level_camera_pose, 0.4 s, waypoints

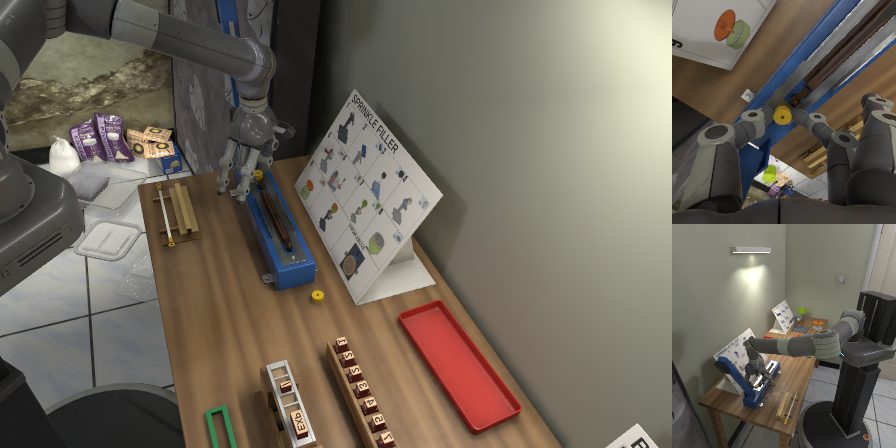R -146 771 1030, 0 100 0, -48 0 -87, 24, tips 0 -26 176, 30 106 171, 0 21 178, -30 98 175. Base. Camera 868, 4 67 74, 100 -6 0
R464693508500600500452500413024t500500500i500500500m500500500r500500500 B500500500

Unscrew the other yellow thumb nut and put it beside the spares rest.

R463693508500600500407500462029t500498499i500510493m500503500r500514492
